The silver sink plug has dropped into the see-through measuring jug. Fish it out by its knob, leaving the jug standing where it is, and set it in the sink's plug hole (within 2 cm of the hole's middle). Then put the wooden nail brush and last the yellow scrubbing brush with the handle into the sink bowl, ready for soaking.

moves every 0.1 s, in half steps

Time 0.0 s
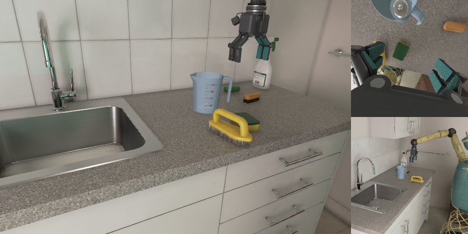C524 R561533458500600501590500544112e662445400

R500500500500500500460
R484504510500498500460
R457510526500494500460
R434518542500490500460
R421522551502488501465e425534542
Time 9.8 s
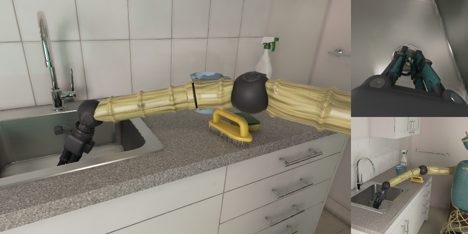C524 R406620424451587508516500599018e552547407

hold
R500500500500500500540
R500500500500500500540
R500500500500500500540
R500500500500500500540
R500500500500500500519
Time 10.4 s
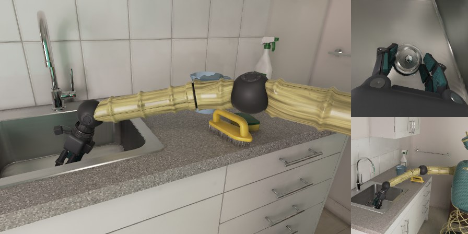C524 R406620424451587508516500599072e552548407

hold
R504488502
R511460505500498496500
R526434510501496489500
R546420515501492478500e518448513
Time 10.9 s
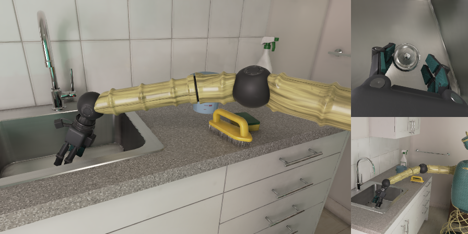C524 R408613425454588508514499599076e553542408

R562418523500490471500
R573422528499488469500
R579428528499486469500
R581432529498486471500e525454516
R582436532499488473500e528458520
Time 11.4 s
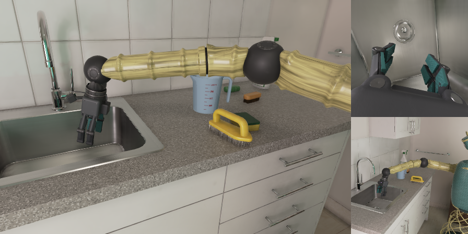C524 R428592432477597504502496600076e560527413

R583438535498488475500e534462522
R584436537499486479500
R583436539499488484500
R583438539499488488500e559458534
R581442538499488493500e566462538
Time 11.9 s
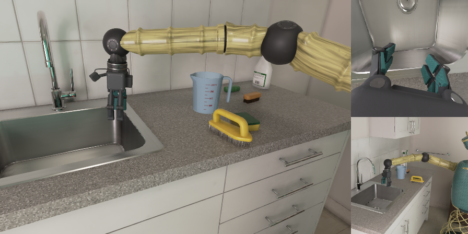C524 R450575442492600503490496599076e574515422

R582442541500490496500e573462538
R584442542499490497500e575464538
R584444542501490498500e579466535
R585448544501490498500e580468531
R586448543501490498500e578470528
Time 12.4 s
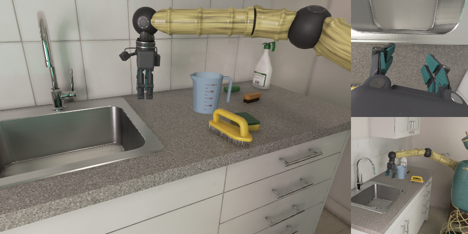C524 R473560454493600504481495598076e596504432

R588450543500490496500e575474524
R590454544500488496500e574476521
R589458542500488496500e574478517
R591460543501490494500e573482514
R592462543499490493500e571484513
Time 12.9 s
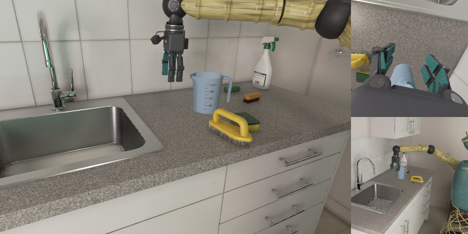C524 R498547465496600504470495595076e617498437

R595468542498490495500e573488514
R597474543498490495500e575494513
R598480541498488495500e576498512
R598486541497488496500e579502511
R598494541495490497500e579506511
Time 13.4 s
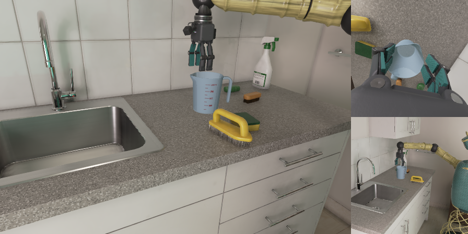C524 R524541477500600503460497592076e639496441

R599500542495490497500e580512509
R599508542496490498500e580516509
R598514541496490498500e579520506
R596522541496490498500e575522504
R593534542498490499500e573526504
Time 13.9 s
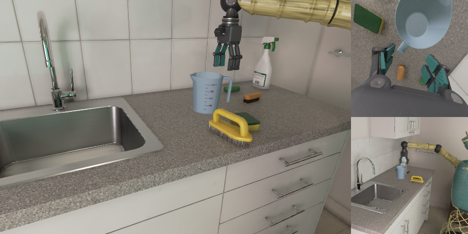C524 R551543488500600499452501587076e661501443

R589542542498490499500e572530501
R584548542500492500500e566532500
R580554542500492500500e562534500
R574560539500492500500e555534500
R569560537503494499500e550530497
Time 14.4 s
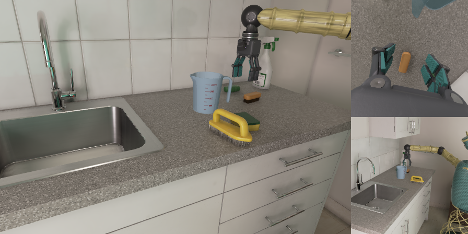C524 R574557500500600498444501583076e679510443

R558554532503496499500e541528497
R540538523502496501500e529522498
R519520511e516512499
R507506503
hold
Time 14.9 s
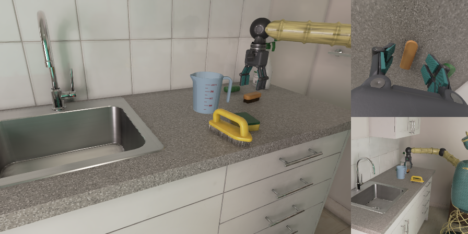C524 R584567506500600500442500581076e686515442

hold
hold
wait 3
R496498498
hold
hold
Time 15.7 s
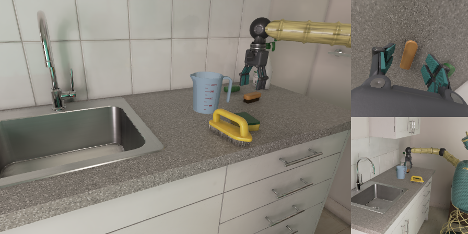C524 R584567506500600500442500581076e686515442

R499498497
hold
R502508501
R506532505
R510552507
R509556504e506526505
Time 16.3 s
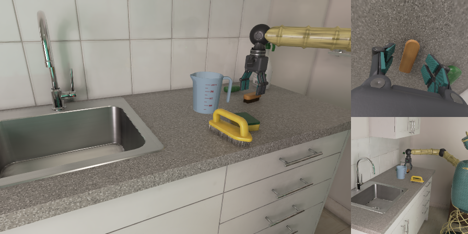C524 R585574507500600500442500581076e687517442

R505548503e504526506
R502536501500502500500e503518504
R500524500
hold
hold
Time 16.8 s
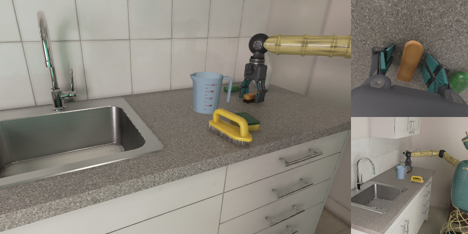C524 R586582507500600500443500582076e688521443

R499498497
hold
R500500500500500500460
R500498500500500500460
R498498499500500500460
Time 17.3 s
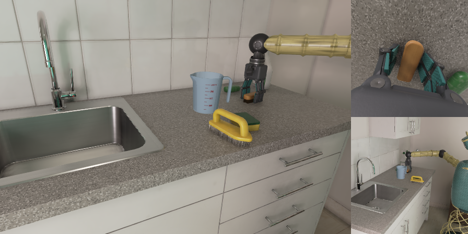C524 R586582507500600500443500582047e688521443

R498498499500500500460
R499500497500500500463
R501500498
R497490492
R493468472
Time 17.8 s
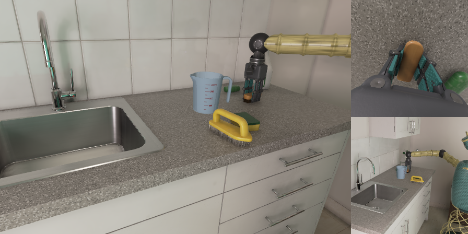C524 R585580506500600500443500582034e688520443

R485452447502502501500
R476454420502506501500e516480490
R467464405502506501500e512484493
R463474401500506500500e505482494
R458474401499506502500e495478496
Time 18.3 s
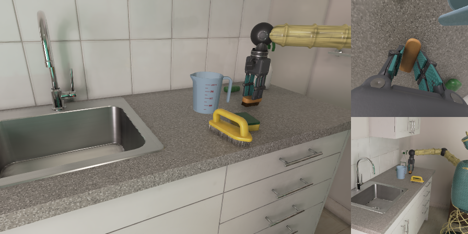C524 R578570483499600502447498585035e691514440

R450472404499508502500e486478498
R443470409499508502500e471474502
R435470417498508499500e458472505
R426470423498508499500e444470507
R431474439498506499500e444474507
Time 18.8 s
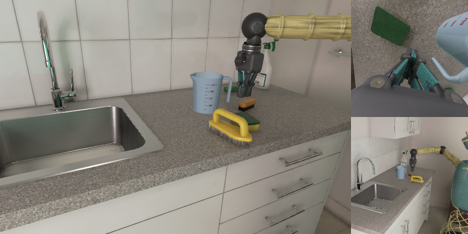C524 R561562460499600502453497588000e683507441

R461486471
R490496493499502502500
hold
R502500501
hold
